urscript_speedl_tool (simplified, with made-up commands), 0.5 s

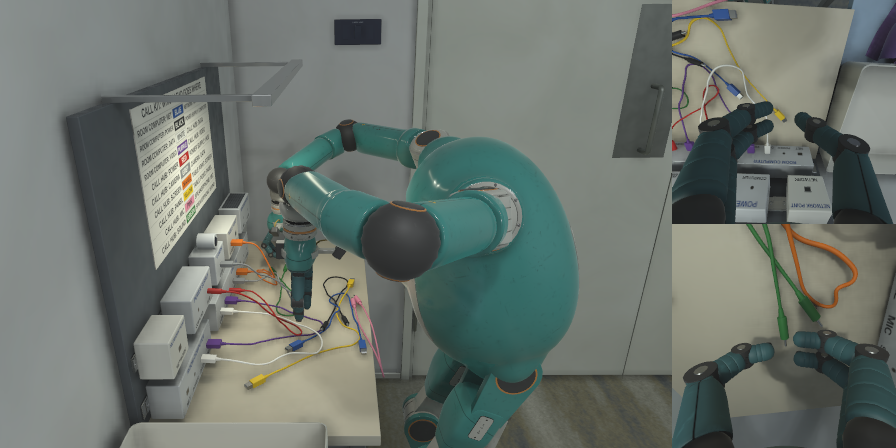R -153 645 1332, 1 100 5, -99 0 15, 18, tips 0 -18 129, 12 17 130, -12 17 130. L -72 500 821, -4 100 0, -1 0 -100, 23, tips 0 20 145, 12 -20 146, -12 -19 147. Base. Camera 682, 0 38 93, 100 1 0

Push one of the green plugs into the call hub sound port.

right: speedl(in_tool([0.026, -0.018, 0.062, 0.00, 0.00, -0.10]), a=5)
right: rq_move(218)
right: set_thumb([0.000, 0.000, 0.000])
right: set_index([0.000, 0.000, 0.000])
right: set_middle([0.000, 0.000, 0.000])
left: speedl(in_tool([0.000, 0.000, 0.000, 0.00, 0.00, 0.00]), a=5)
left: rq_move(208)
left: set_thumb([0.000, 0.000, 0.000])
left: set_index([0.000, 0.000, 0.000])
left: set_middle([0.000, 0.000, 0.000])
set_base([0.000, 0.000, 0.000])
